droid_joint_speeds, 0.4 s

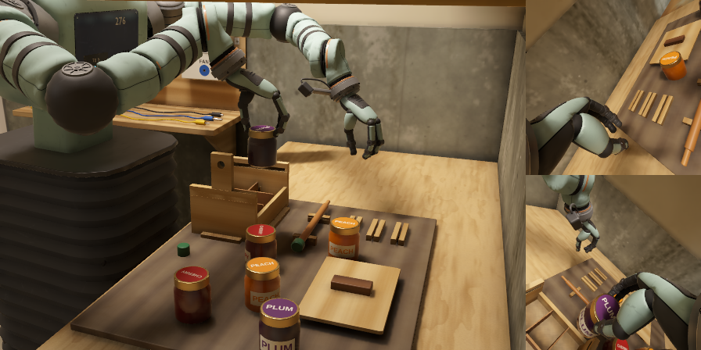R joints 72 39 -56 122 82 -112 117, 442 -12 1018, -3 13 -99, 99 17 0, 40, tips 13 12 105, 20 65 106, 5 65 105. L joints 74 58 -73 98 73 -64 69, 575 170 942, 0 0 -100, -97 26 0, 18, tips 12 -23 105, 20 -54 106, 6 -54 105. Torso joints 270. Base. Camera 858 -893 1272, -40 85 -33, 90 43 0

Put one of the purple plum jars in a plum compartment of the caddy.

[0.35, -0.51, -0.37, 0.11, 0.22, -0.49, 0.97, 0.68, 0.000, 0.000, 0.000, 0.000, 0.000, 0.000, 0.000, 0.000, 0.000, 0.00, 0.00, 0.00, -0.01, 0.00, 0.00, 0.00, 0.77, 0.000, 0.000, 0.000, 0.000, 0.000, 0.000, 0.000, 0.000, 0.000, 0.000, 0.000, 0.000, 0.000]
